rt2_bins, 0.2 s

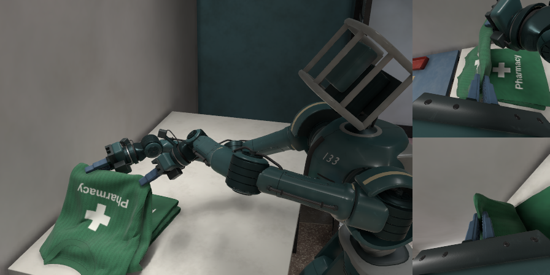R 768 -258 1010, 94 20 -28, -19 -39 -90, 7. L 591 -171 1015, 79 -7 -61, -41 -80 -43, 8. Base. Camera 495 950 1658, -7 -91 -41, -100 8 -1

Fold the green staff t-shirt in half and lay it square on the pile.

0 130 135 128 128 128 130 242 129 134 128 128 128 129 236 127 124 127
